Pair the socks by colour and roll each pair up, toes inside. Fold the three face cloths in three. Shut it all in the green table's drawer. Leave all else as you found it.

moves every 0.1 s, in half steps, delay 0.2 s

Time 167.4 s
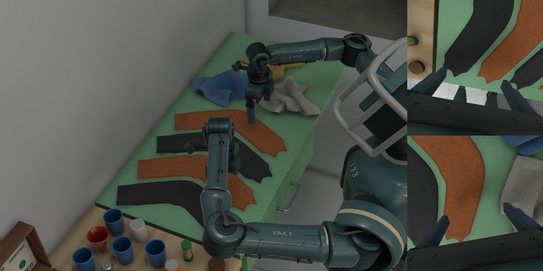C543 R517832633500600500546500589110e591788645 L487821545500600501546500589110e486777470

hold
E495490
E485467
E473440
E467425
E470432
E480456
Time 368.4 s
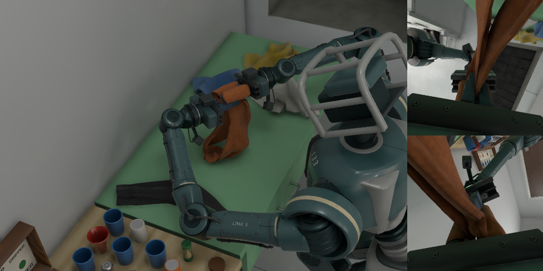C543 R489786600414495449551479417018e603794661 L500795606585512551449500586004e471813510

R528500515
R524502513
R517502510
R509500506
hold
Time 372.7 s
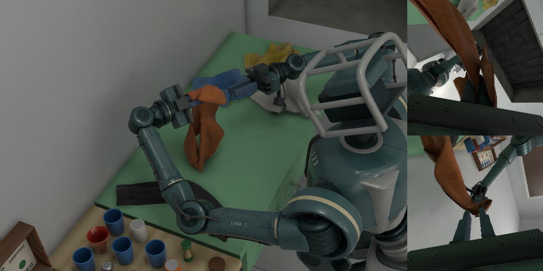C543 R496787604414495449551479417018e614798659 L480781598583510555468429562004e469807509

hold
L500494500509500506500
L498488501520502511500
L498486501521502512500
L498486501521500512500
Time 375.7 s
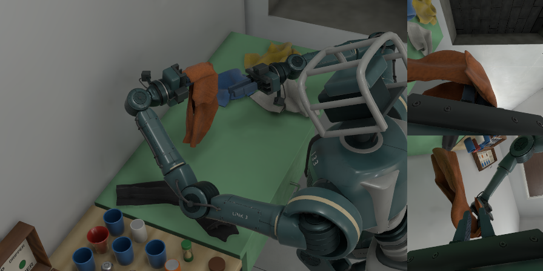C543 R496787604414495449551479417018e614798659 L479762601582504557518403481004e472800517

hold
hold
hold
hold
hold
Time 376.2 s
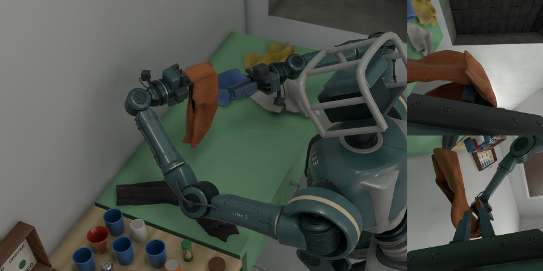C543 R496787604414495449551479417018e614798659 L479762601582504557518404481004e472800517

hold
hold
hold
hold
hold
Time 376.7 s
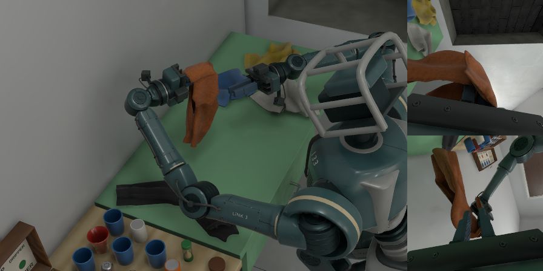C543 R496787604414495449551479417018e614798659 L479762601582504557518404481004e472800517

hold
hold
hold
hold
hold
hold
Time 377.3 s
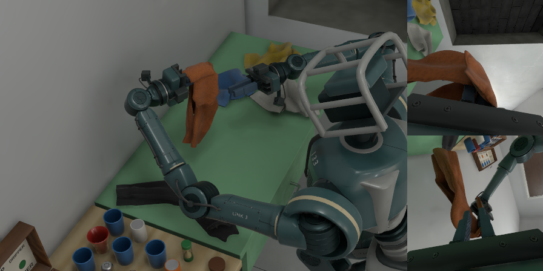C543 R496787604414495449551479417018e614798659 L479763601582504557518404481004e472800517

R500500500500500500482
L500500500499500498500
L500500500495500496500
L500500500491500494500
L502500499487500492500
L502502499484500492500
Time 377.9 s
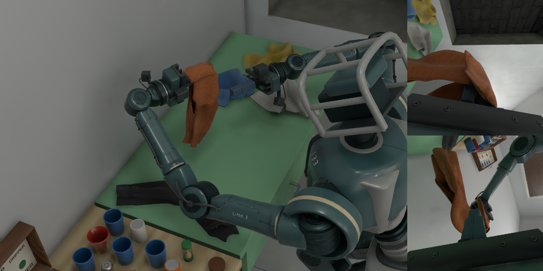C543 R496787604414495449551479417000e614798659 L479763601582504557517403482004e472800517

L502502499482498488500
L502502499478498486500
L502502499475498486500
L504502499473498482500
L504502499470498482500
